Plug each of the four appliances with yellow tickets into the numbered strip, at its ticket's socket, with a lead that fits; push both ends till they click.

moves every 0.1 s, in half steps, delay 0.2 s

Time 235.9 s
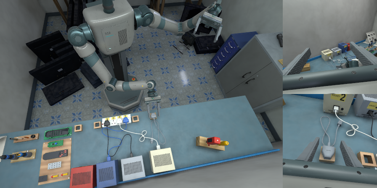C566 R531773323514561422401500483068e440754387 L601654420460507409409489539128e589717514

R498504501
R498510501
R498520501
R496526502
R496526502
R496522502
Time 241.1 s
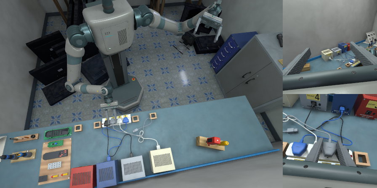C566 R447772308513561422401499484045e360755386 L601654420460507409409489539128e589717514

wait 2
R498500501
R498502501500498500500
R498506501
R498508501
R498510501
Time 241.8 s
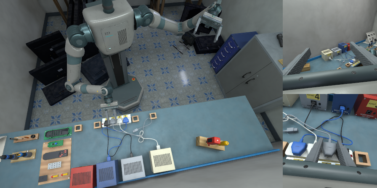C566 R447773308513561422401499483045e360754386 L601654420460507409409489539128e589717514

R498510501
R496512500
R496512500
hold
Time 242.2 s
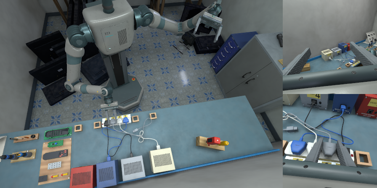C566 R447774308513561422402499483045e359754386 L601654420460507409409489539128e589717514

hold
R498502501
hold
hold
hold
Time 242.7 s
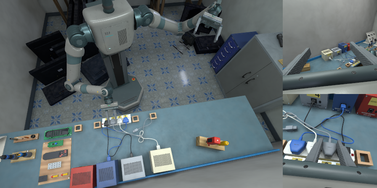C566 R447775308513561422401500483045e359755387 L601654420460507409409489539128e589717514

hold
hold
R498500501501500497512
hold
hold
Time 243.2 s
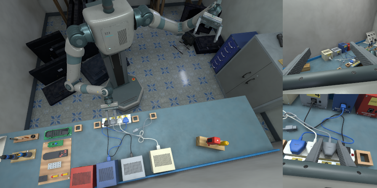C566 R447776308513561422401499483045e359755387 L601654420460507409409489539128e589717514

R498498501500500500500
R496492502
R498484501
R496478502
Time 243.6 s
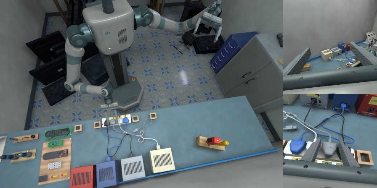C566 R447776308514561422401500483057e359755387 L601654420460507409409489539128e589717514

R497476504
R495480509e504502503
R496486515
R495496518500500500460
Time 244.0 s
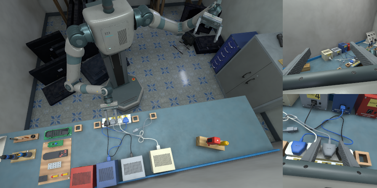C566 R447772309514561422401500483057e359754386 L601654420460507409409489539128e589717514

R496502515500500500460
R496510511500500500476
R496514506
R497520504
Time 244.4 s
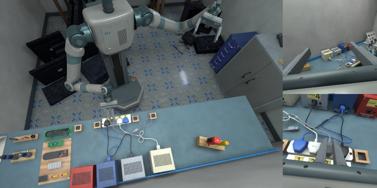C566 R446772311514561422401500483016e359755388 L601654420460507409409489539128e589717514

R498522501
R498528501
R496530502
R496534502
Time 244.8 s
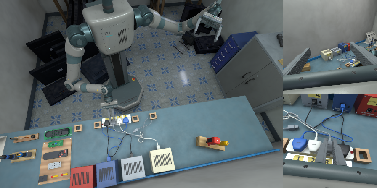C566 R446774311514560421401500483016e359755389 L601654420460507409409489539128e589717514

R496536502
R496534500
R496534502
hold
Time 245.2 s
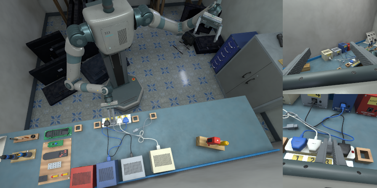C566 R447776311514559420401500483016e358755390 L601654420460507409409489539128e589717514

hold
hold
R495526503 L490504489502502499460
R495516504 L482510480503502496460
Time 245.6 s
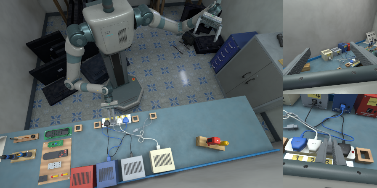C566 R447776311514558419401500483016e358755390 L601654421460507409409489539128e589717514

R497496504 L468526464505504496460
R496472502 L454540449507506492460
R496442506 L437556432508510489461
R494412511502500499526e516496473 L424566423511514486500
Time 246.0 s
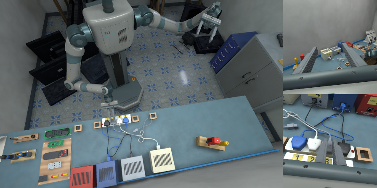C566 R446776311514560421401500483016e358755389 L597657416459510410409490541052e589718513

R494410520e519498475 L417574417511514486500
R494420520e521500479 L414578414513514485500
R496442515 L413580413513514485500
R496460511 L414580410512514483500
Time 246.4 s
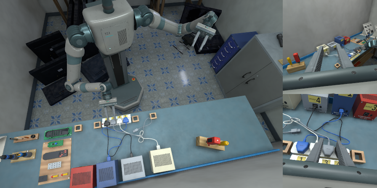C566 R446762314514561422402500483042e361755385 L585669402453519414412493547042e589719511

R496478506 L414580410512516483500
L414582410513514485500
L414582410513514485500
R498498501 L414582410513514485500
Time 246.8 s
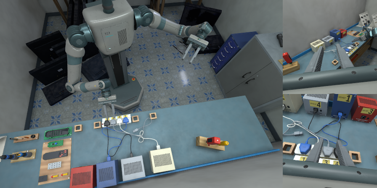C566 R446757315514561422401500483042e362755383 L572682387448529420416497554042e593717505

L414580410512514483500e518506410
L414580410512514483500e509516396
L414580410512514483500e500526385
L414580410513514485500
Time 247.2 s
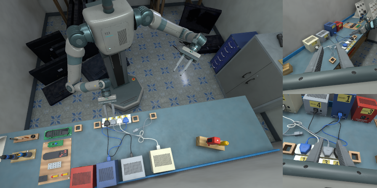C566 R446757315514561422401500483042e362755383 L557697371444540427421500561042e596717492

L415580412513514485500
L416580409513514485500
L416580409512514483500
L416578409512514483500
